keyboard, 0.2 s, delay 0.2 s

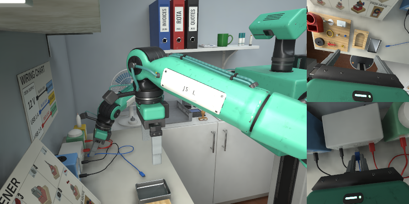R -280 476 823, -42 90 -11, -23 2 97, 15. L -15 265 480, 0 100 0, -23 0 97, 110. Base. Camera 523, -1 29 96, 100 3 0

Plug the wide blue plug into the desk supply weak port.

R> a3 s1 x15
